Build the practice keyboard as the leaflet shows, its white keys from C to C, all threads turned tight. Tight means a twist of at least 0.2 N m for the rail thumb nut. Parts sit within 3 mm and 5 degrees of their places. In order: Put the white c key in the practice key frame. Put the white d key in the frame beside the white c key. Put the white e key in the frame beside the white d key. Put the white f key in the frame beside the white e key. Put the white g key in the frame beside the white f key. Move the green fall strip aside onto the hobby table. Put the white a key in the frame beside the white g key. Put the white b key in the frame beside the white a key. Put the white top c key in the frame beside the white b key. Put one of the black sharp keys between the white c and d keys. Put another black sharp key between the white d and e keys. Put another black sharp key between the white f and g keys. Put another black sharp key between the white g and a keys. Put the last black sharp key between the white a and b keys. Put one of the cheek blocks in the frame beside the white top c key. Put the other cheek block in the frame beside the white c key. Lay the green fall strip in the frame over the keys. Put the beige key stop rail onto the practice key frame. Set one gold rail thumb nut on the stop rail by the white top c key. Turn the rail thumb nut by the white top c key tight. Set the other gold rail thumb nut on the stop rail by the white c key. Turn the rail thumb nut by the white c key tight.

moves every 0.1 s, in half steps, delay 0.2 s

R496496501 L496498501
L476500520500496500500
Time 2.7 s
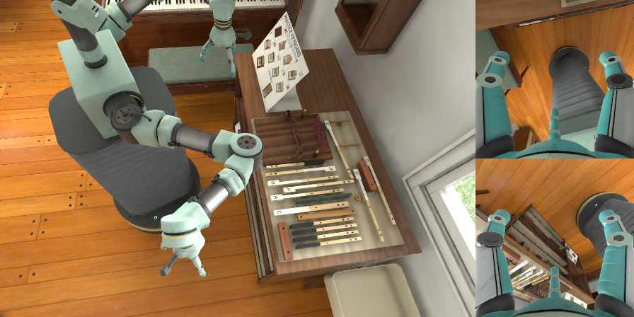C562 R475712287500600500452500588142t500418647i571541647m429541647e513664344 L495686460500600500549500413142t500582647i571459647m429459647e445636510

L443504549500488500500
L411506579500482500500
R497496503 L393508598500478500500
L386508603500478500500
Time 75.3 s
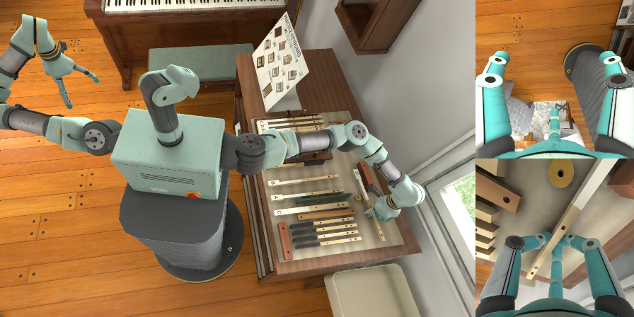C562 R655765331500600500599500513007t500486645i506508642m495508642e604684373 L357696426500600500583500556142t500582647i571459647m429459647e319667375

R499394499t500524485i485482486
R499384499
R499380499
R499384499m514480486
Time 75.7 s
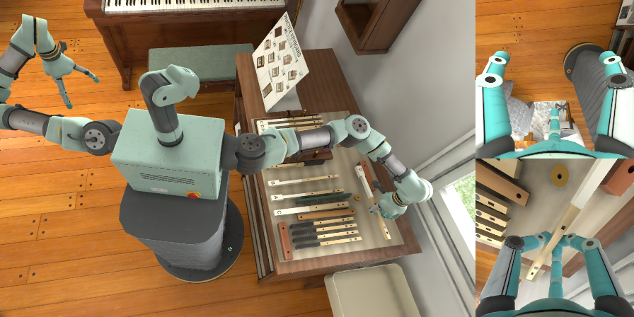C562 R655753331500600500599500513007t500485645i506507642m495508642e603680376 L357696426500600500583500556142t500582647i571459647m429459647e319667375

R500414497i486481486
R499448499
hold
R499492499t500525484i487481486m512480486
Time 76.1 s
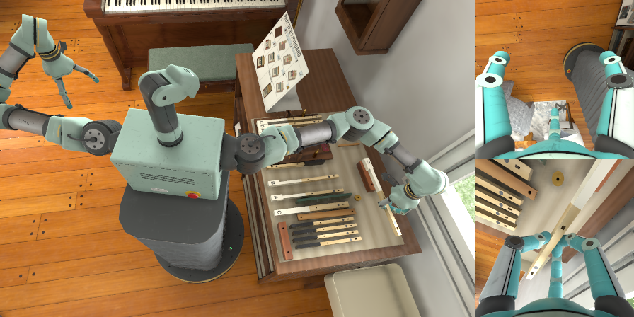C562 R655737331500600500599500513006t500485645i506507642m495507642e603672378 L357696426500600500583500556142t500582647i571459647m429459647e319667375

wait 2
Ri488481487m511479487
hold
R498496496
Ri490481488m510479488
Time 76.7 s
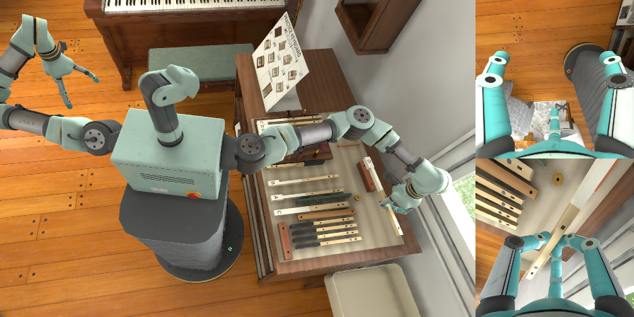C562 R655736331500600500599500513006t500485645i506507642m495507642e603671378 L357696426500600500583500556142t500582647i571459647m429459647e319667375

hold
Rt500526483m509479488
hold
Ri491481489m508479489
hold
R495496506500496500500i492480489m507478489
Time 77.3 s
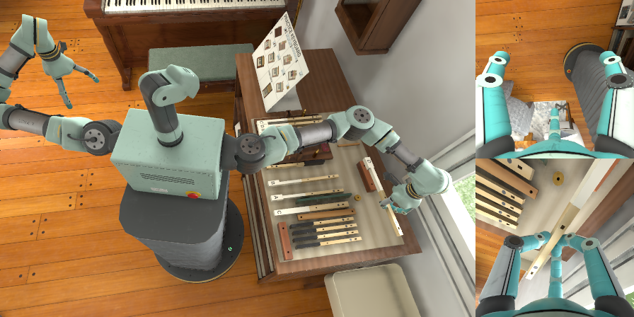C562 R655736331500600500599500513006t500484645i506506642m495506642e603671377 L357696426500600500583500556142t500582647i571459647m429459647e319667375

R472496537501482501500
R446496573501464501500
R425496605501448501500t500528482i493480489m506479489
R414496619500442500500
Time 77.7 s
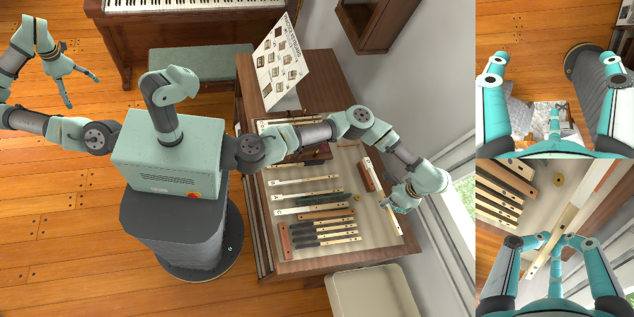C562 R654736332500600500599500515006t500484645i506506642m494506642e603671379 L357696426500600500583500556142t500582647i571459647m429459647e319667375

R410496621500440500500e420462622
R410496621501440501500
R410496621500440503500
R410496621500438503500
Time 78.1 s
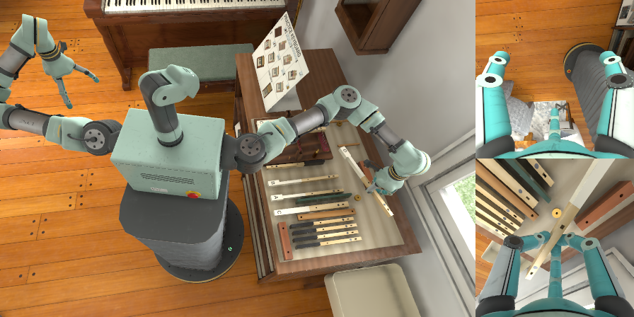C562 R643736349500600500591500542006t500484645i507506642m494506642e593667397 L357696427500600500583500556142t500582647i571459647m429459647e319667375

R410496621500438503500
R410498621500438503500
R410500621500440503500
R411500622500440503500t500528481i494480490m505479490
